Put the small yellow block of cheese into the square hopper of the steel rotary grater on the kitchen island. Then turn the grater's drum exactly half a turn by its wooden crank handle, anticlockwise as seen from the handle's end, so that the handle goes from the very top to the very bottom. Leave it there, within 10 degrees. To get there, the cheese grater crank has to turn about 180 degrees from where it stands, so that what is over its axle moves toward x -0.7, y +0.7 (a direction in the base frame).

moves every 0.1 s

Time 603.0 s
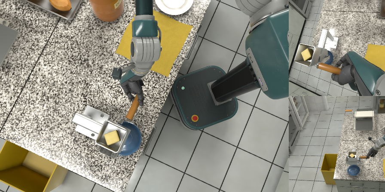C583 R493721275526560425433568531009t514527625i516561626m506543571r490540566l478540559e502653382

R528520487502500503500t502513496m500500497
R527524488502500504500m500500497r500500497e489511480
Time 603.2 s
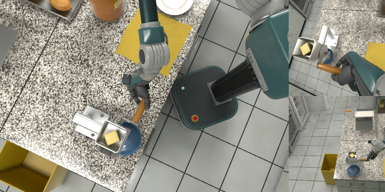C583 R498725273525562426432566532007t514528624i516558625m507543567r490540563l479540557e500654378

R525526490501500505500i501491497m500500497r500500497l500500498e490515478
R521529492501500504500t504511497m500501498l500500498e491519480
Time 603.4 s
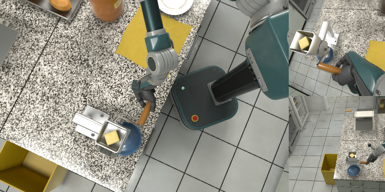C583 R502730270523564427429562533006t513529624i516557625m507544564r491540562l479540556e497657373

R517531494501501504500m500501499r500500497l500501498e492523481
R512533497502501504500e493525484
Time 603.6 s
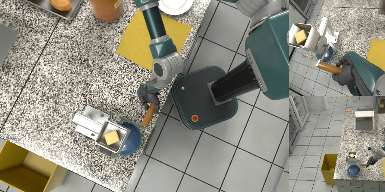C583 R505736269521566428427560533005t513530624i516556625m507545562r491540560l479540554e496661369

R508534498502501504500t504511497r500500497l500501498
R502535500501501505500
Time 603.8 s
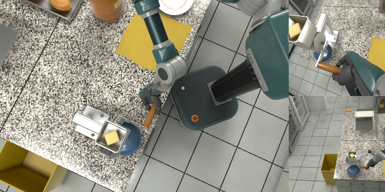C583 R506743269519568429426557535005t514530624i516555624m507545561r491540559l479541554e494666366

R497535502501501505500t504510497i501495498r499501498l500501498e499523494
R492533504501501505500l500501498e500518496
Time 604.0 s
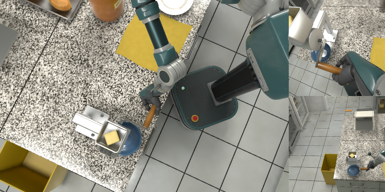C583 R506748269517569429424555535005t514530624i516555624m507545560r491540558l479541553e494670364

R488531506502501504500e501516500
R483527508502501504500i500497499r500501499e503515503
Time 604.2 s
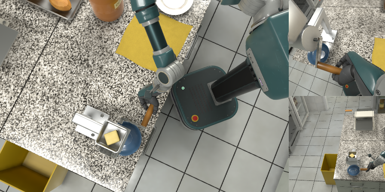C583 R503756271515571431422551536005t514529624i517554624m507545560r490541557l478542551e494673363

R480524509501501504500t505511497e503511506
R477519510501501505500r500502499
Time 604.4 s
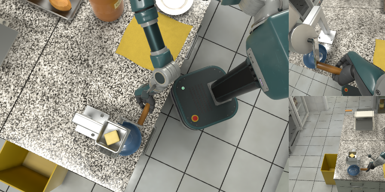C583 R499761273513572432421549537005t514529624i517554624m507545560r490541556l478542551e495675364

R477514510501500504500
R478509510501501504500e505507512
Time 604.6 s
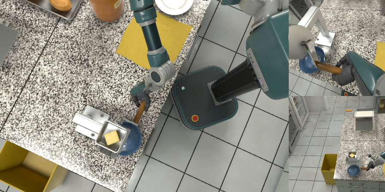C583 R494764275511573433419546537005t514529624i517554624m507545561r490542556l478542551e495676365

R480506509501501503500e506509515
R483503508501501503500e505506512
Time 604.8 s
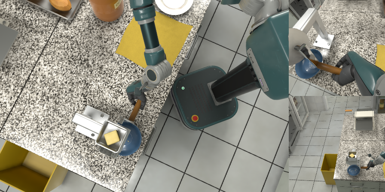C583 R491766276509574433419544538005t514529624i516554624m507545561r490543556l478542551e496678368

R486501506t506512497
R490499504i500498499
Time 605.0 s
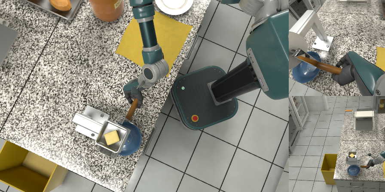C583 R487766278508575434418543538005t514529624i516554624m507545561r490543556l478542551e497678369

R493499502
Ri500497499
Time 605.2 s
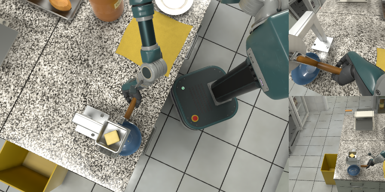C583 R486766279508575434418543538005t515529624i516555624m507545561r490543556l478542551e497678370

hold
hold
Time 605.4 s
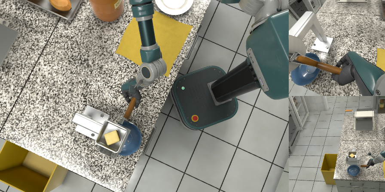C583 R486766279508574434418543538005t515529624i516555624m507545561r490543556l478542551e497678370

hold
hold
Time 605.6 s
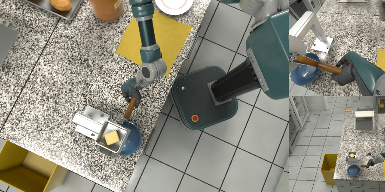C583 R486766279508574434418543538005t515529624i516555624m507545561r490543556l478542551e497678370

hold
hold
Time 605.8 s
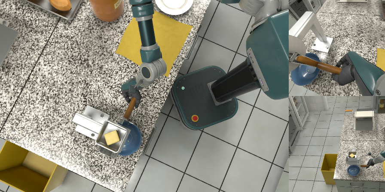C583 R486766279508574434418543538005t515529624i516555624m507545561r490543556l478542551e497678370

R499499500
hold
